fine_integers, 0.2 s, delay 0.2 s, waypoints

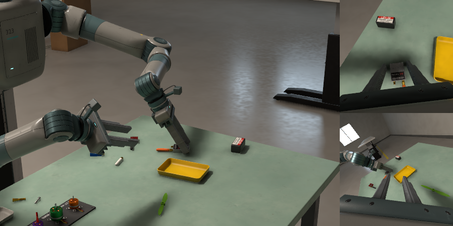R 707 -199 188, 25 88 -41, 72 -45 -52, 40. L 712 143 20, 45 22 -87, 44 -90 0, 66. Camera 1555 -1459 857, -46 81 -37, 87 49 -1
70691,-19872,18751,-19589,-6951,-7867,3972,71178,14287,1988,-28521,-6526,-7639,6648

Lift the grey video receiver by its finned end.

70717,-19856,18709,-19569,-6943,-7880,3972,71132,14213,2061,-28511,-6521,-7638,3488
